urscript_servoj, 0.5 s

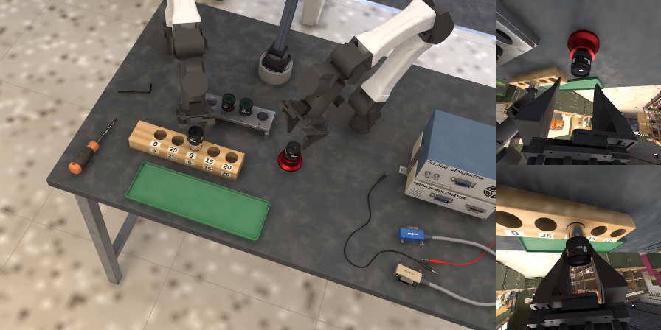R joints 37 7 110 30 90 0, 376 -64 85, 44 33 -83, -60 80 1, 37. L joints 31 -30 135 41 91 1, 267 175 102, 49 -29 -83, 50 86 0, 60. Camera 1073 329 1181, -52 -18 -84, -43 90 8
servoj([0.6387, 0.1142, 1.9148, 0.5281, 1.5650, 0.0023]) # right
rq_move(129) # right
servoj([0.5481, -0.5227, 2.3535, 0.7118, 1.5803, 0.0202]) # left
rq_move(51) # left

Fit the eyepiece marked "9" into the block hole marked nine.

servoj([0.4733, 0.1197, 1.7576, 0.8252, 1.5610, 0.0125]) # right
rq_move(163) # right
